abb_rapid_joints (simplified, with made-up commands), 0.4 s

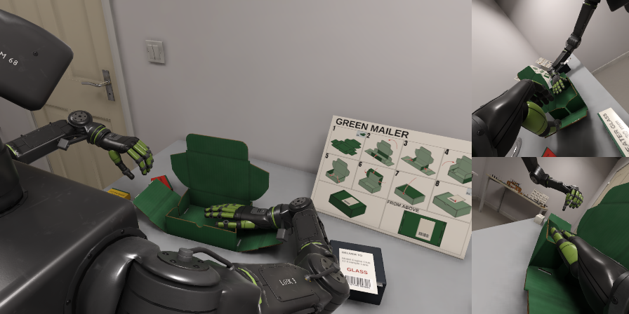R joints 52 23 -59 52 122 -74 -85, 493 -48 818, -20 45 -87, -3 89 46, 30, tips 56 104 74, 27 144 97, 4 153 102, -17 145 98, -40 123 85. L joints 44 57 -38 82 129 -76 -75, 472 249 971, 4 -48 -88, -11 87 -48, 43, tips 15 -17 124, 21 -75 125, 4 -75 125, -12 -75 121, -28 -77 110. Torso joints 426. Base. Camera -121 -380 1488, 77 40 -50, 45 -89 -1
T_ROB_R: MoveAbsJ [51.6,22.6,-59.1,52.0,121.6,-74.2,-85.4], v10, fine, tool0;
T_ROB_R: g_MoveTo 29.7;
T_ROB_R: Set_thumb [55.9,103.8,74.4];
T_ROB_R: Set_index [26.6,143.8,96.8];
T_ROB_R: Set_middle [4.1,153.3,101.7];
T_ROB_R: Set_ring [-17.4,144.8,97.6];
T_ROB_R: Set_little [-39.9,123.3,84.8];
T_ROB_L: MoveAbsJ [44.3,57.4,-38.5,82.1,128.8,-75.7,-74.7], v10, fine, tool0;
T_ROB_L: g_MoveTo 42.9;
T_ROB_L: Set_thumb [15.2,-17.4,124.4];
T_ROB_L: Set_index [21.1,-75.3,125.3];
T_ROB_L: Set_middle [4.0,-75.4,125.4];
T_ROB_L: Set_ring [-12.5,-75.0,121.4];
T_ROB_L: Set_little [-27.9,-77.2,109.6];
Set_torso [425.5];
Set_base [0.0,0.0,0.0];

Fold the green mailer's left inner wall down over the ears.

T_ROB_R: MoveAbsJ [51.3,21.3,-59.3,48.7,121.9,-75.5,-86.4], v40, fine, tool0;
T_ROB_R: g_MoveTo 30.4;
T_ROB_R: Set_thumb [57.0,102.8,74.8];
T_ROB_R: Set_index [26.5,143.3,96.9];
T_ROB_R: Set_middle [4.0,153.3,101.6];
T_ROB_R: Set_ring [-17.3,144.9,97.5];
T_ROB_R: Set_little [-39.9,123.3,84.7];
T_ROB_L: MoveAbsJ [42.1,57.4,-37.1,79.5,130.9,-76.9,-78.5], v40, fine, tool0;
T_ROB_L: g_MoveTo 40.2;
T_ROB_L: Set_thumb [15.3,-19.1,124.0];
T_ROB_L: Set_index [20.8,-74.5,125.3];
T_ROB_L: Set_middle [4.0,-75.0,125.4];
T_ROB_L: Set_ring [-12.5,-74.6,121.4];
T_ROB_L: Set_little [-27.8,-77.1,109.6];
